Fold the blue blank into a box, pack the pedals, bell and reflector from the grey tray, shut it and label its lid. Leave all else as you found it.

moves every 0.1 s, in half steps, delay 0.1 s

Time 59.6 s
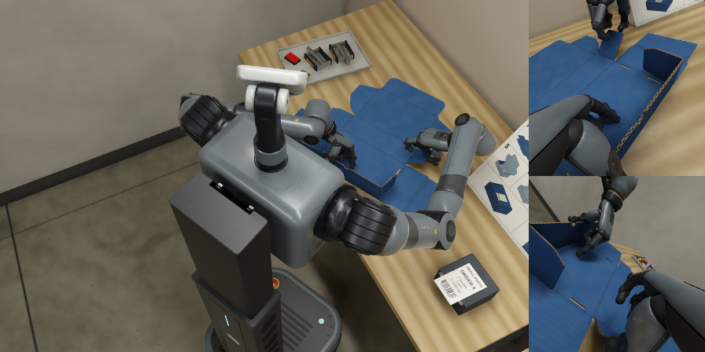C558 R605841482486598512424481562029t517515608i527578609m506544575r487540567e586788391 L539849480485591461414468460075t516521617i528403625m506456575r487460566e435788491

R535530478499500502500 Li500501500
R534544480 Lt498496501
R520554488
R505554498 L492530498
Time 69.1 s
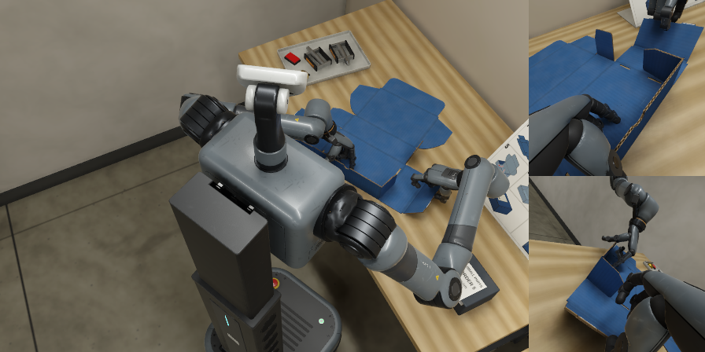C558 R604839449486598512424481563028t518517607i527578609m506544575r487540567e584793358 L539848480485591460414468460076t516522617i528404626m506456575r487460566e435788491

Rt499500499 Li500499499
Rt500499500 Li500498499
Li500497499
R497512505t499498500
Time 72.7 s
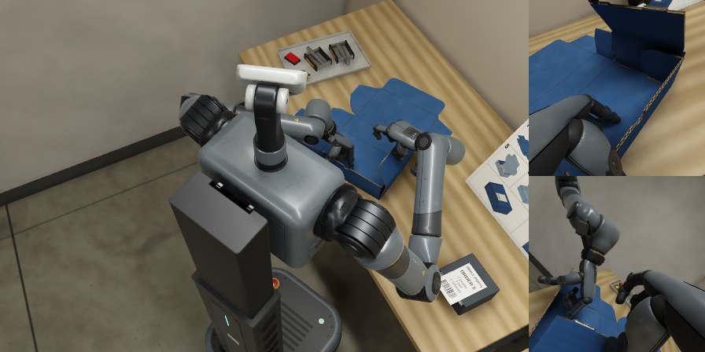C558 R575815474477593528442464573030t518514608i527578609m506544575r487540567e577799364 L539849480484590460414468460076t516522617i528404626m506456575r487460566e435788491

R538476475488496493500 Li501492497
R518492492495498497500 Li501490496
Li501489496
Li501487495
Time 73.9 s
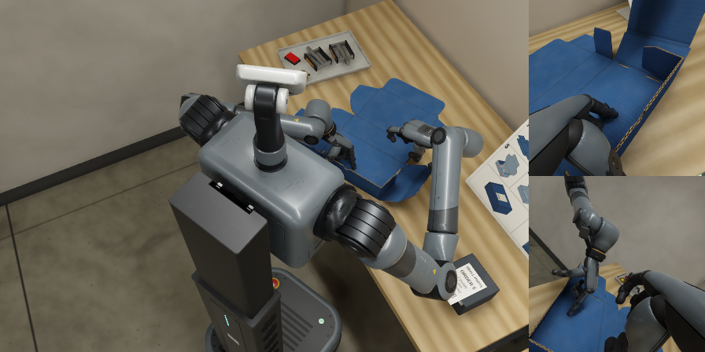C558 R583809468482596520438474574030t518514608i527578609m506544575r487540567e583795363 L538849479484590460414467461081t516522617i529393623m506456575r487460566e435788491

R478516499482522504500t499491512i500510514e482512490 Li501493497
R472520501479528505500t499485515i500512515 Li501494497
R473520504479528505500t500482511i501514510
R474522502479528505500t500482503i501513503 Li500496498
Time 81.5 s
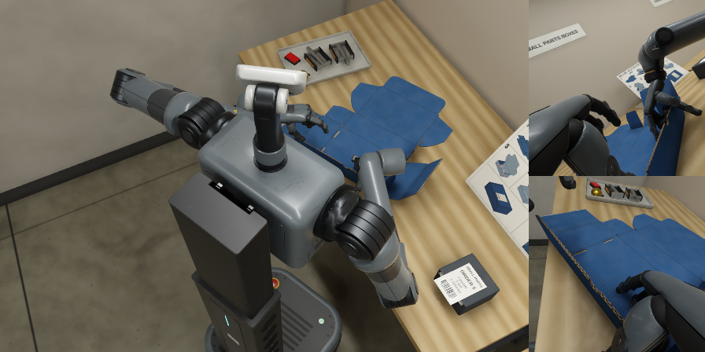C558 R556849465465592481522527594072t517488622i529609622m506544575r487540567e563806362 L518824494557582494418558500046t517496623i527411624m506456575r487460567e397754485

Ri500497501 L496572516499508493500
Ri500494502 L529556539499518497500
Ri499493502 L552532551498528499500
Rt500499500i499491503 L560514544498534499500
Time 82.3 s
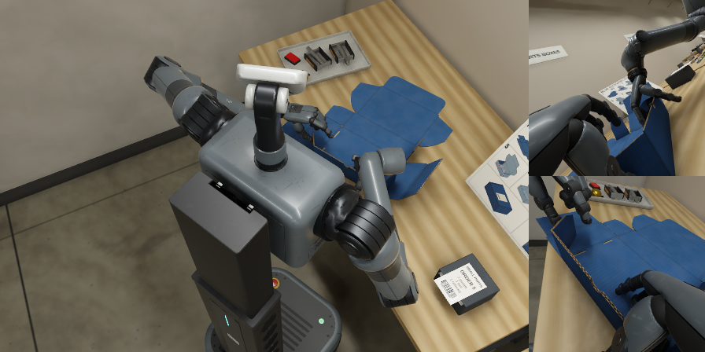C558 R556849465465592482522527594072t517487622i529606623m506544575r487540567e563806362 L527836502559577474428564527047t517497623i527411624m506456575r487460567e419762501

Ri499487503 L559502466501534503500
Ri499486503 L553502449501528503500
Ri499485503 L542502434503520504500
L527502428503510504500
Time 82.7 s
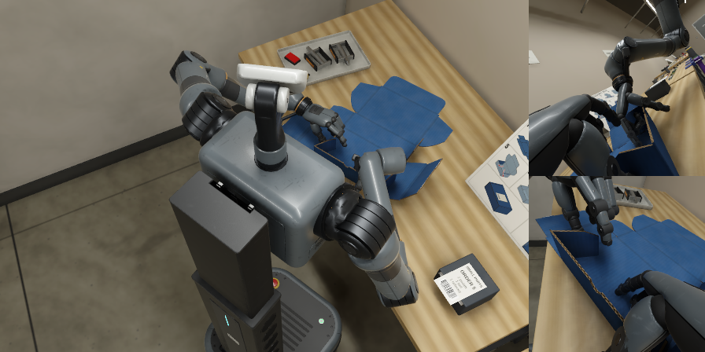C558 R556849466465592482522527594071t517487622i529604624m506544575r487540567e563806362 L539837494549578461436562545047t517497623i527411624m506456575r487460567e435764507

L513502441501504503500
Rt500501500 L505502471
L501496507t500499499
L497486544498500499500
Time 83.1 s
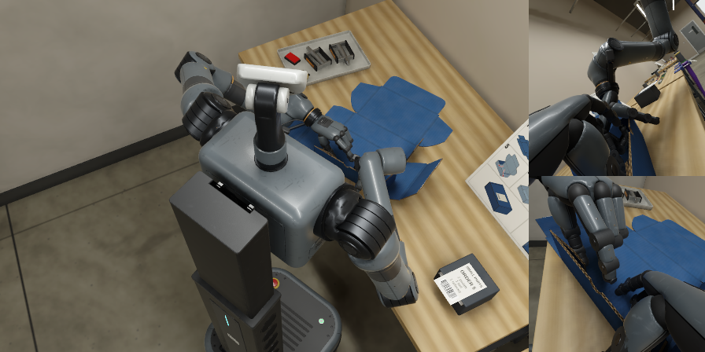C558 R556849466465592482522527594071t517486622i529604624m506544575r487540567e563806362 L542837482545580460437560549047t516497623i527411624m506456575r487460567e437765507

R498534487 L490474565497496496500
Rt500502501 L481462565497490496500
L474454556498486499500
L471450550498484499500t501500501
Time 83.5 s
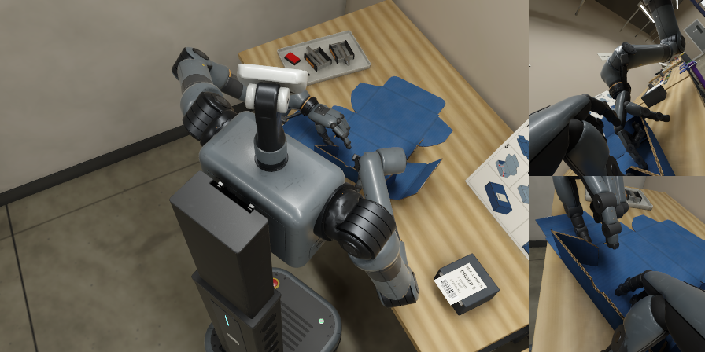C558 R556849466465592482522527594071t517486621i529604624m506544575r487540567e563806362 L539831493548579461437562546046t516496622i527411624m506456575r487460567e434761507

L476460540499486497500
Rt500501499 L489482521498492499500
L501496507
hold
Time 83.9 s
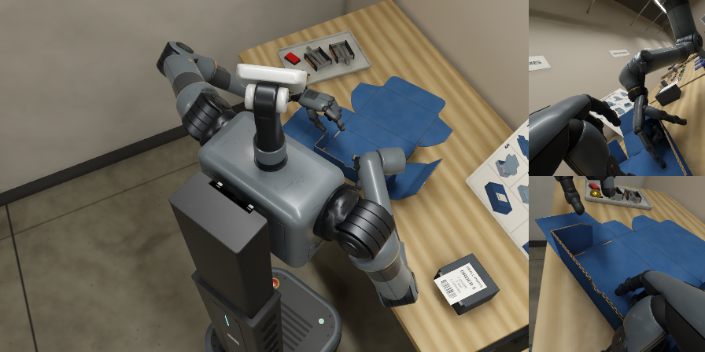C558 R556849466465592482522527594070t517487622i529604624m506544575r487540567e563806362 L534823501552578465433563540046t517496622i527411624m506456575r487460567e426755507

hold
Rt499500499
Rt499496498
L502504501
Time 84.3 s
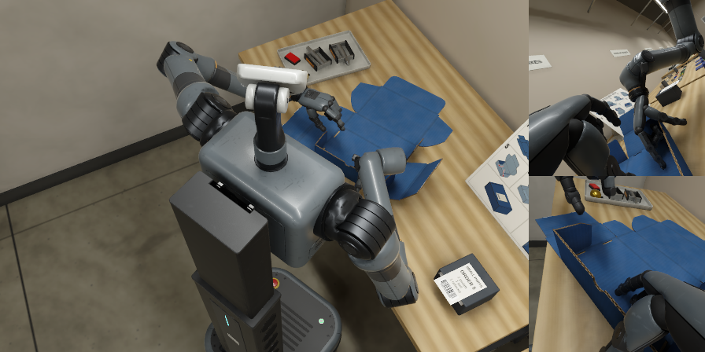C558 R556849466465592482522527594071t517487620i529604624m506544575r487540567e563806362 L535823500552578465433563540046t517496623i527411624m506456575r487460567e426755507

hold
hold
L504502502
hold
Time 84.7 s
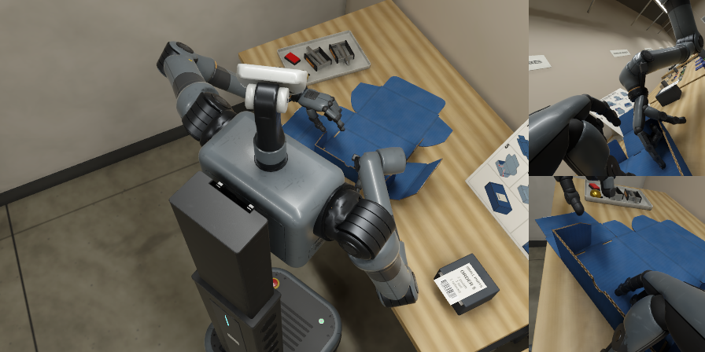C558 R556849466465592482522527594074t516483619i529604624m506544575r487540567e563806362 L535823500552578465433563540046t517496623i527411624m506456575r487460567e426755507

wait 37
Rt501500500
hold
hold
hold
Rt499500500
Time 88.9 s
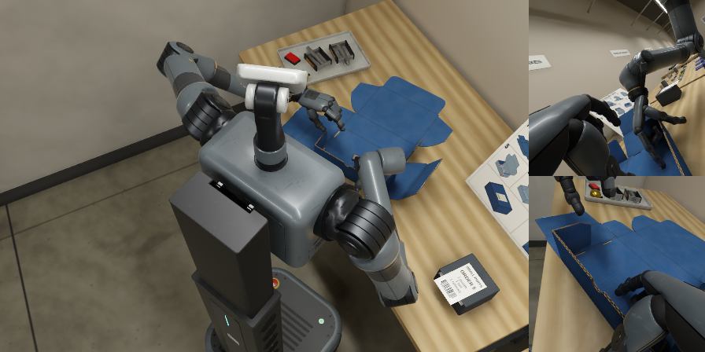C558 R556849466465592482522527594075t517483619i529604624m506544575r487540567e563806362 L535823500552578465433563540046t517496623i527411624m506456575r487460567e426755507

hold
hold
hold
hold
Rt499500500
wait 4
L506504526508502511500t500499498i500503496
L510508549515506522500t500494492i499508489
L512508559520506527500t500489489i499509491
L512510559522506528500t500489498i499507500m500500498r500500499
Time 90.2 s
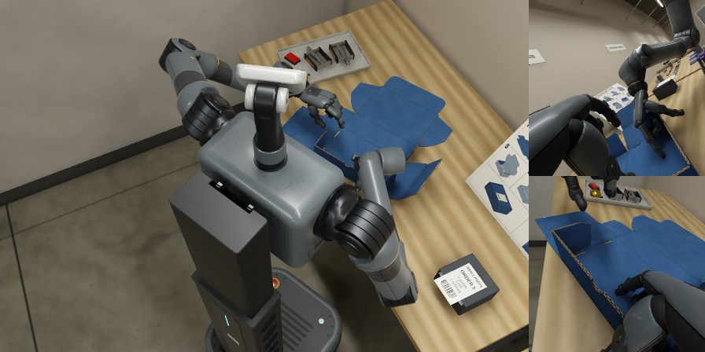C558 R556849466465592482522527594075t517483619i529604624m506544575r487540567e563806363 L535823505546583468430555544042t517494620i527416619m506456575r487460567e429753508

L512510559522506528500t500501499i500500498m500500499r500500501
L510512558520508527500t500500494i500501494r500500501
L512518559518508526500t500502494i500500493r500500501
L512524561517506523500t500499494i500501496
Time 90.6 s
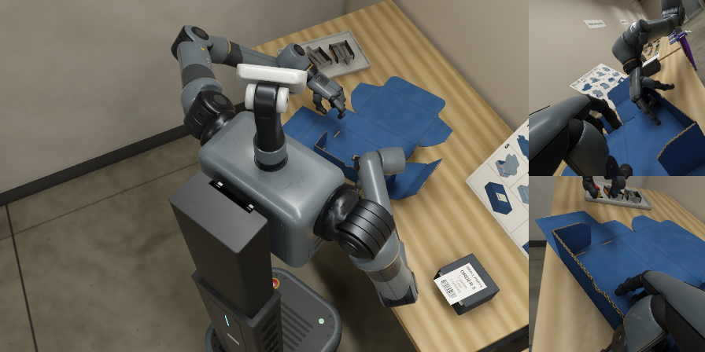C558 R556849466465592482522527594075t517483618i529604624m506544575r487540567e563806362 L536826518527594480423533555033t517488615i527421613m506456574r487460567e439746512

Rt499501500 L514538562513506518500t500495500i499506498r500500499
L515554560509504512500t501486498i499514495m500500497r500500497
L516572559503504504500t500499498i500499499m500500501r500500499
L514584553498504499500t500503498r500500501
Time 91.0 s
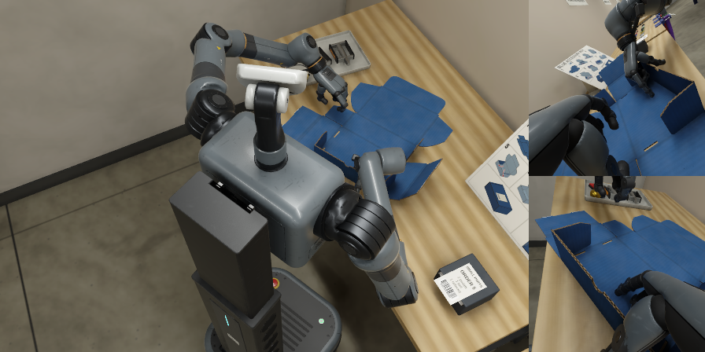C558 R556849466465592482522527594075t516483618i529604624m506544575r487540567e563806362 L538833531514598489422517560024t517482610i526427608m506456574r487460566e452748514

L511588542499502497500i501491502
L509582530499500497500r500500501
L505552516
hold
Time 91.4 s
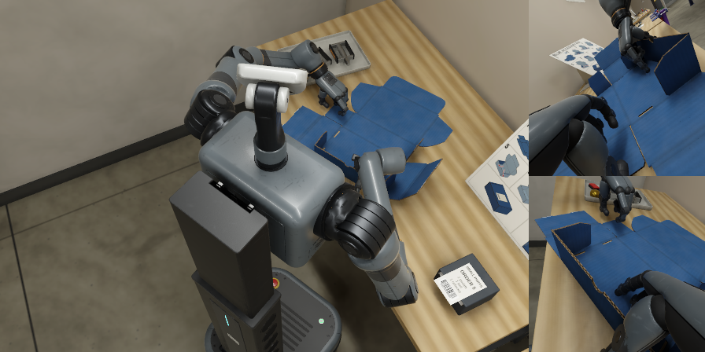C558 R556849466465592482522527594074t516483618i529604624m506544575r487540567e563806362 L540850539515598487424519562029t517485608i527422609m506456575r487460567e468766507

hold
hold
hold
hold
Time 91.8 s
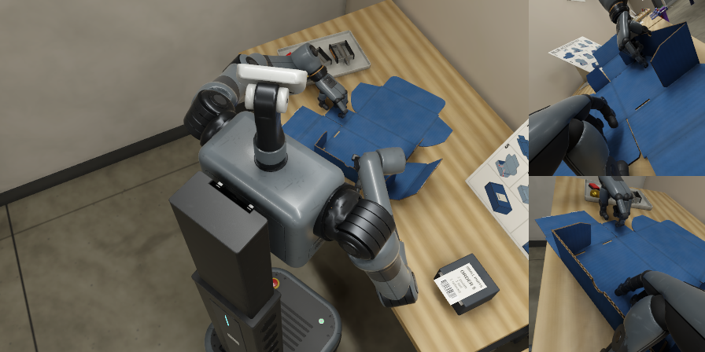C558 R556849466465592482522527594074t516483618i529604624m506544575r487540567e563806362 L541852540515598488424519562030t517485608i527422609m506456575r487460567e470769506

L504504502
L504506502
L502510501
L501512503
Rt500500501 L501514503
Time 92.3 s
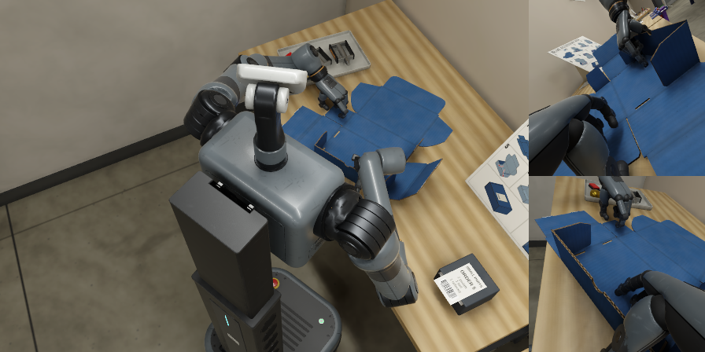C558 R556849466465592482522527594074t516483618i529604624m506544575r487540567e563806362 L541853540515598488424519562030t517485608i527422609m506456575r487460567e470769505

L502514501
L502502501
L502502501
hold
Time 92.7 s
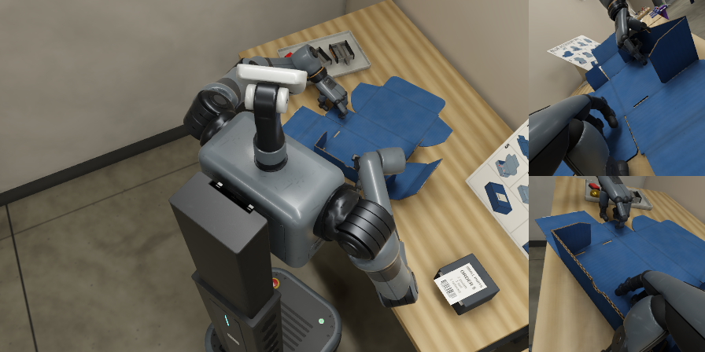C558 R556849466465592482522527594074t516483619i529604624m506544575r487540567e563806363 L541854540515598488424519562030t517485608i527422609m506456575r487460567e471771504

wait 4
Rt500501500
Rt501500500 L504502502500502500500
L507502499
Rt500501500 L509502496
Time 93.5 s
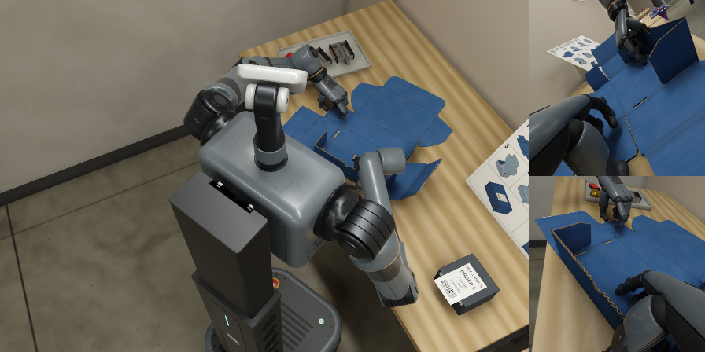C558 R556849466465592482522527594075t517482619i529604624m506544575r487540567e563806362 L541853540515598488424519562030t517485608i527422609m506456575r487460567e472771504

L510502494
Rt499501500 L501504503
hold
hold
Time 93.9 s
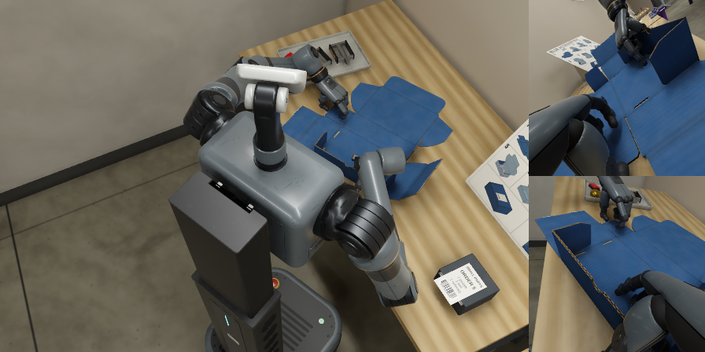C558 R556849466465592482522527594076t517482618i529604624m506544575r487540567e563806362 L541853540515598488424519562031t517486608i527422609m506456575r487460567e472770504

hold
hold
hold
L505502498
L510502494
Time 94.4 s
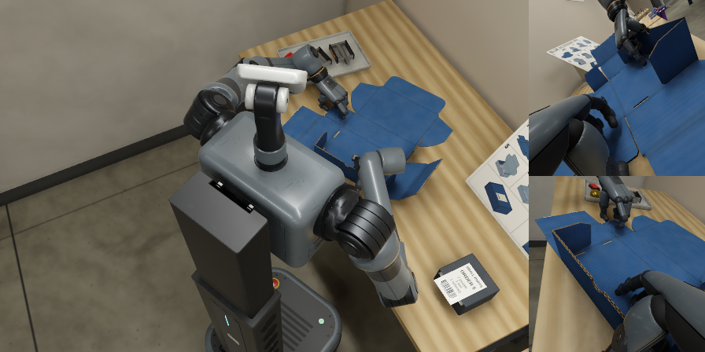C558 R556849466465592482522527594076t516482618i529604624m506544575r487540567e563806362 L541853540515598488424519563030t517485608i527422609m506456575r487460567e472771504

L512500495
L509498496t500499499
L509492496t500498499
L509486496
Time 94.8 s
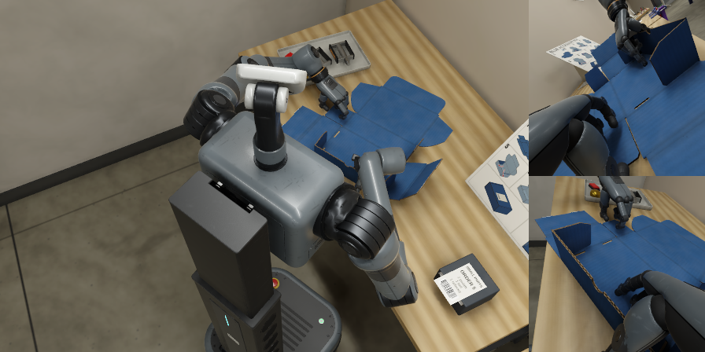C558 R556849466465592482522527594076t516482618i529604624m506544575r487540567e563806362 L541853539514598488424519562032t517487609i527422609m506456575r487460567e471770505

L511480497
L512478495t500497498
L513478493
L514478491t500497498
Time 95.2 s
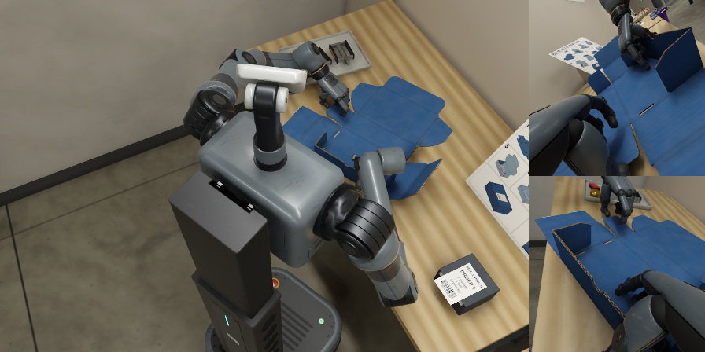C558 R556849466465592482522527594076t516482618i529604624m506544575r487540567e563806362 L542848539515598488424519562031t517486608i527422609m506456575r487460567e468766507

L517478489
L520478488498502499500t500497499
L521480486t500498499
L521484486
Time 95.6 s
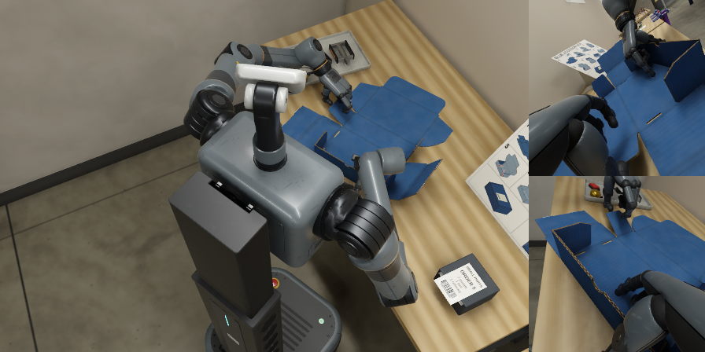C558 R556849466465592482522527594075t516482618i529604624m506544575r487540567e563806362 L543843538515598488424519562030t517485608i527422609m506456575r487460567e465761510

hold
L510502494
hold
hold
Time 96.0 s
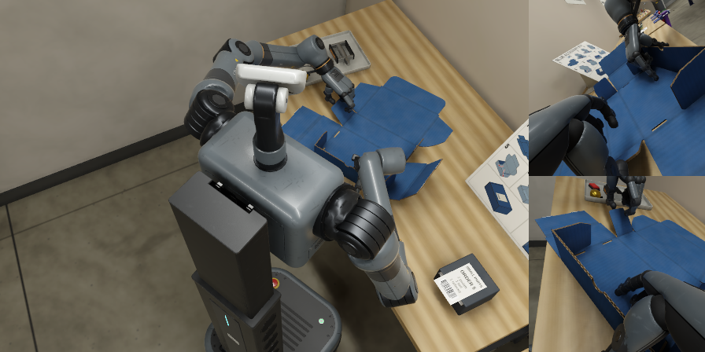C558 R556849466465592482522527594075t516482619i529604624m506544575r487540567e563806362 L545841536515598488424519563029t517484607i527422609m506456575r487460567e464759511

Lt500500499
Lt500501500
L501510503
L485512515
L475522525
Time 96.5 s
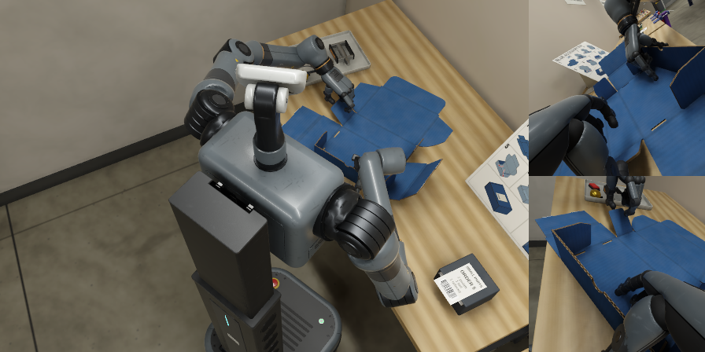C558 R556849466465592482522527594075t516482619i529604624m506544575r487540567e563806362 L544841537515598488424519563030t517485608i527422609m506456575r487460567e464759511

Rt501501500 L469534531
L476548523t500501500
L489556512
L505548498
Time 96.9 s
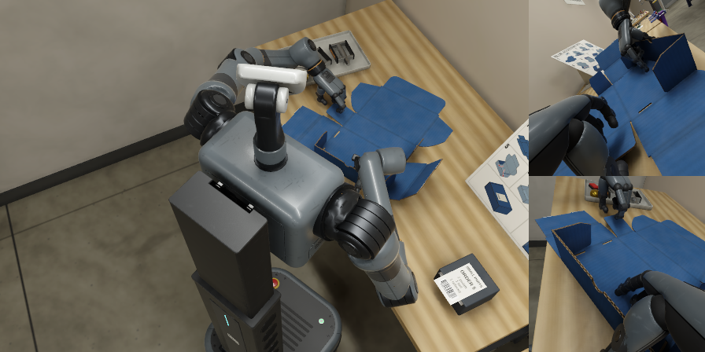C558 R556849466465592482522527594075t517483618i529604624m506544575r487540567e563806362 L539849542515598487425520563030t517485608i527422609m506456575r487460567e467765508

L522526485
Rt499500500 L531504480499498502500
L536488481
L535478485500492500500
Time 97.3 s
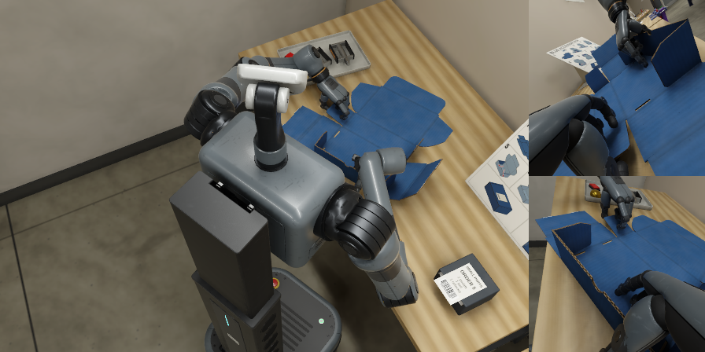C558 R556849466465592482522527594075t517483618i529604624m506544575r487540567e563806362 L543853538515598487424520562030t517485608i527422609m506456575r487460567e471770504

L538462489498482499500
L539452491497472496500
L540458490495468493500
L539468487495468488500
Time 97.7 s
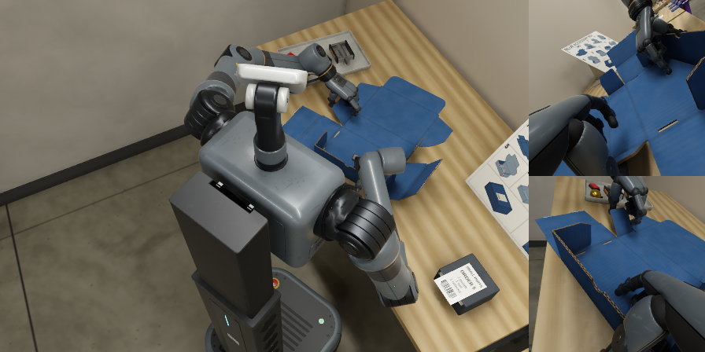C558 R556849466465592482522527594075t517483618i529604624m506544575r487540567e563806362 L550844535518598489416521550030t517486608i527422609m506456575r487460567e465763509

L540476485492470485500
L540482485492472482500
L541490483493474480500
L540500481494474478500
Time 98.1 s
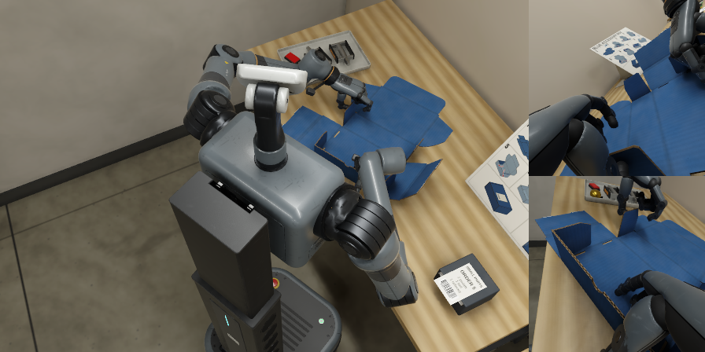C558 R556849466465592482522527594075t516483618i529604624m506544575r487540567e563806362 L559839531532594489411534529030t517486608i527422609m506456575r487460567e456763510

L545510476494474477500t500499500
L545522476495478479500
L545536476496486482500
L535540482497492485500
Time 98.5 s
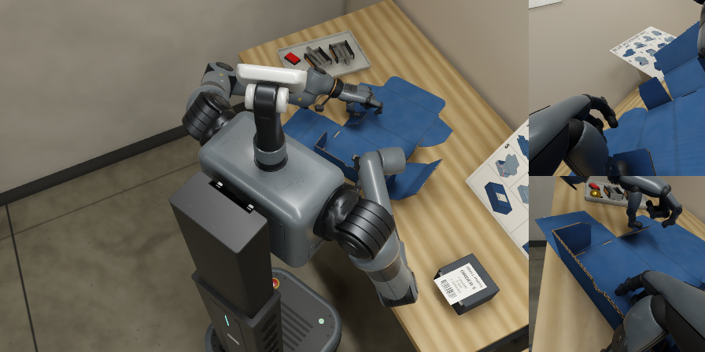C558 R556849466465592482522527594075t516483618i529604624m506544575r487540567e563806362 L569841526548587492414549513030t517485608i527422609m506456575r487460567e453774505

L519526490
L498492504501504503500
L478448515504518514500t501501500
L459430526506528519500
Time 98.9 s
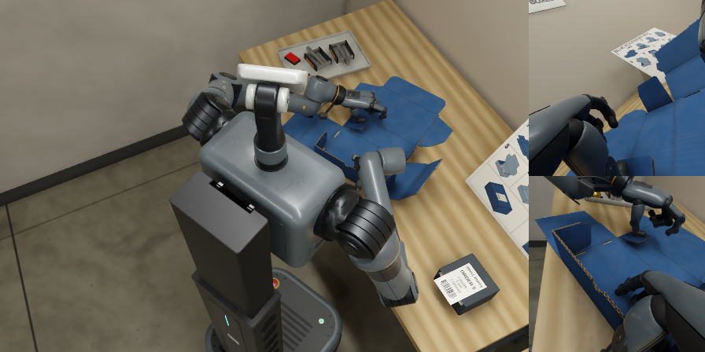C558 R556849466465592482522527594075t516483618i529604624m506544575r487540567e563806362 L571842524550586492415551514029t517485608i527422609m506456575r487460567e455780501

L444436536506532523500t500501500
L432454538506532523500
L420466539506530522500
L411482522506528519500
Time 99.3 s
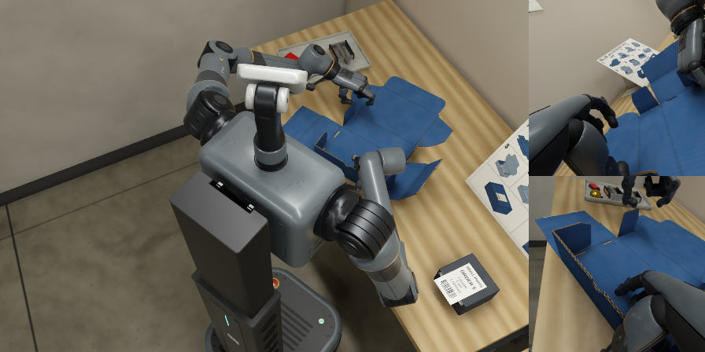C558 R556849466465592482522527594075t516483618i529604624m506544575r487540567e563806362 L557830531534593487414536535030t517486608i527422609m506456575r487460567e453760511

L401498499505524516500e455450508
L395512480504522514500
L392516476505520512500
L395526484504518509500
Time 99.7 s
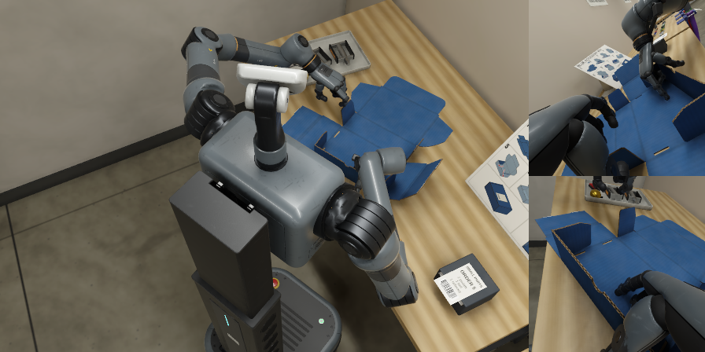C558 R556849466465592482522527594075t516483618i529604624m506544575r487540567e563806362 L535829530522597487418526550030t517486608i527422609m506456575r487460567e444749513

L399538502503516506500
L405550517502514505500
L410560531500512504500
L427568533501508503500
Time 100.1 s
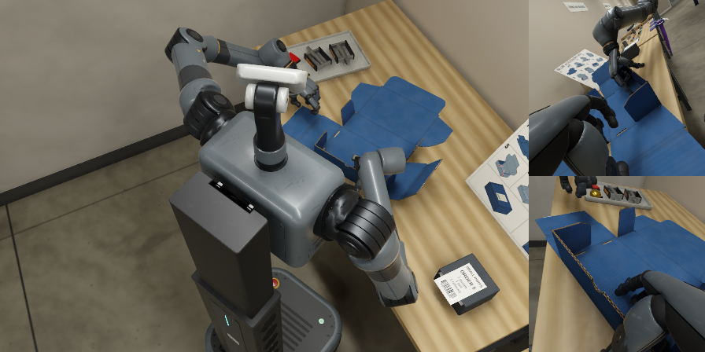C558 R556849466465592482522527594075t516483618i529604624m506544575r487540567e563806363 L513837531516598488422521560030t517486608i527422609m506456575r487460567e433747511

L454576525501504503500
L479564514
L494534506
L501510503
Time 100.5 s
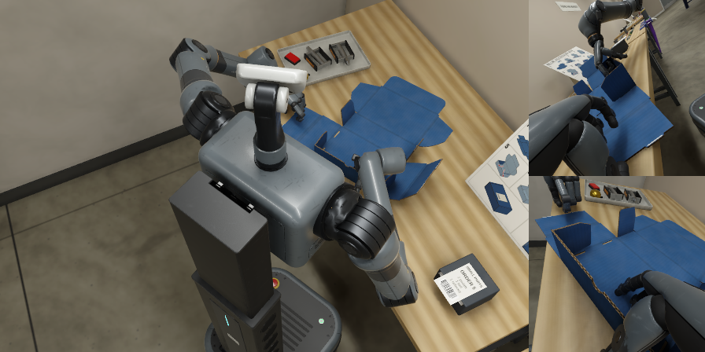C558 R556849466465592482522527594075t516483618i529603624m506544575r487540567e563806362 L504851535515598487424520562030t517486608i527422609m506456575r487460567e435756509

hold
L504502502500502500500
hold
hold
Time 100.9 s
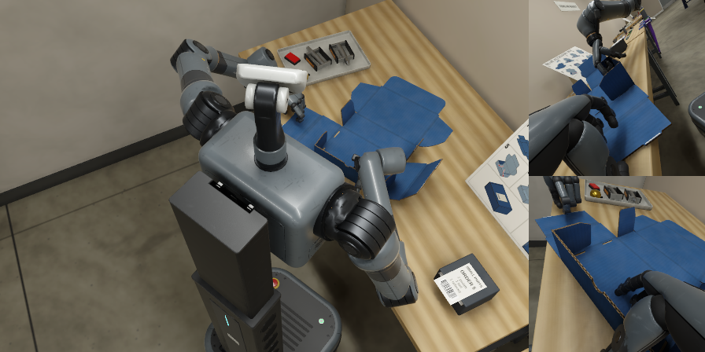C558 R556849466465592482522527594075t516482618i529604624m506544575r487540567e563806362 L504851535515598487425520563030t517486608i527422609m506456575r487460567e435757509

hold
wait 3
L501506503
L501510503
L503512504
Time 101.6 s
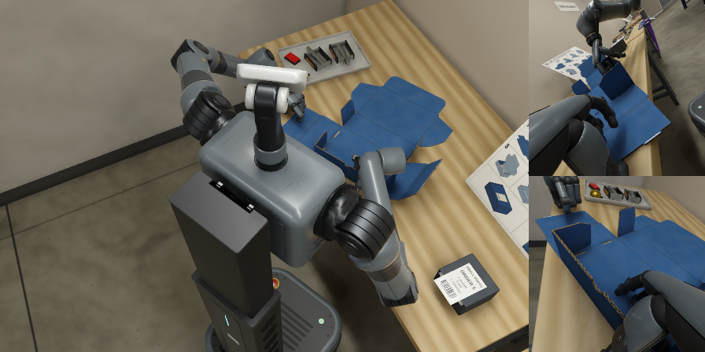C558 R556849466465592482522527594075t516482618i529604624m506544575r487540567e563806362 L504851535515598487425520563030t517486608i527422609m506456575r487460567e435757509

L504512502
L502512501
L502512501
L501512503
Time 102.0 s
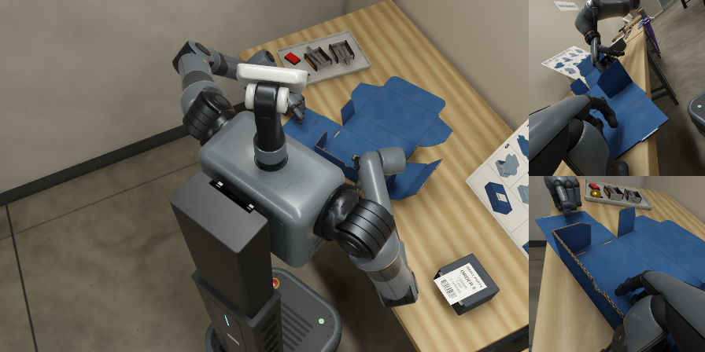C558 R556849466465592482522527594075t516482618i529604624m506544575r487540567e563806362 L504853535515598487425520563030t517486608i527422609m506456575r487460567e436758509

L503512504
L502502501
hold
hold
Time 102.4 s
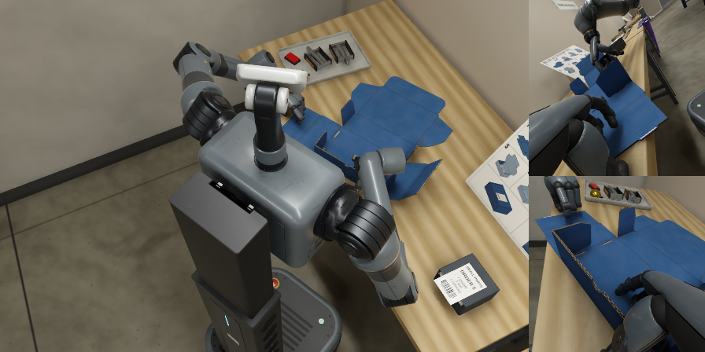C558 R556849466465592482522527594075t516482618i529604624m506544575r487540567e563806363 L504854535515598488425519563030t517485608i527422609m506456575r487460567e437759509

L503502504
hold
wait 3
L506502501500498500500
L508502498
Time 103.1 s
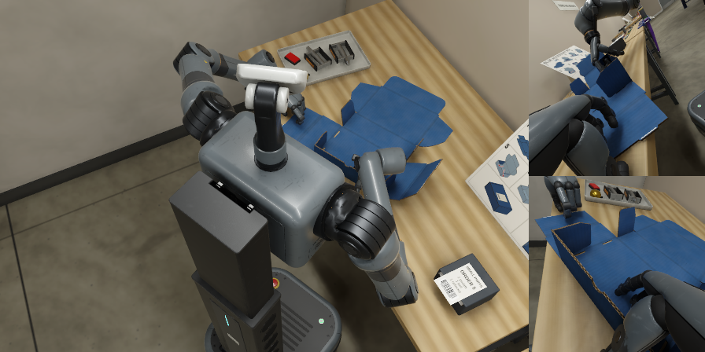C558 R556849466465592482522527594075t516482618i529604624m506544575r487540567e563806362 L504854535515598487425519563030t517486608i527422609m506456575r487460567e437759509

L509502496
L509502496
L511502497
L511502497
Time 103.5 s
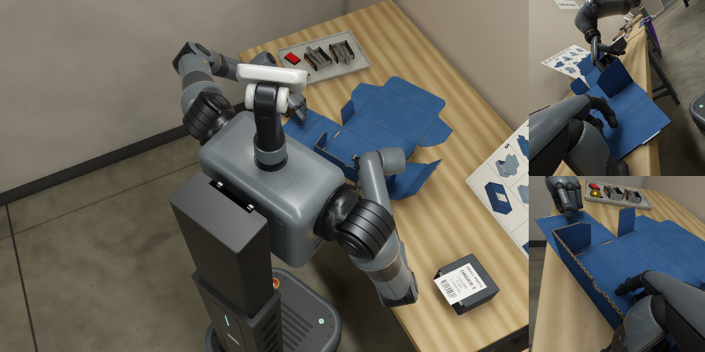C558 R556849466465592482522527594075t516482618i529604624m506544575r487540567e563806362 L506854534515598488424519562030t517486608i527422609m506456575r487460567e436759509

L511502497
Rt499501501 L509502496
L508502498499500502500
L508502498
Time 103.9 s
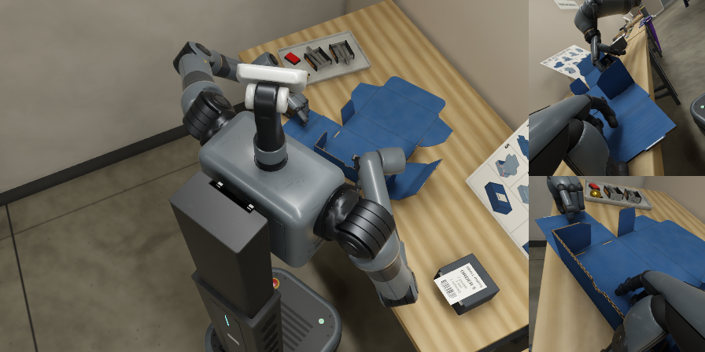C558 R556849466465592482522527594075t516483619i529604624m506544575r487540567e563806362 L508854532515598488424519562031t517486608i527422609m506456575r487460567e437759509

L511502497
L503502504t500499500
L501502503
hold
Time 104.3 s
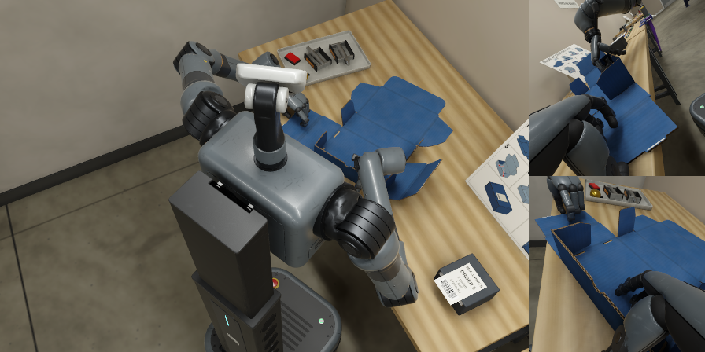C558 R556849466465592482522527594075t516483619i529604624m506544575r487540567e563806362 L508854533515598488424519562031t517486608i527422609m506456575r487460567e437759509

Rt501500500
hold
Lt500499499
Rt500501500
L508502498
L513502493
L513500493
L512498495t500498499
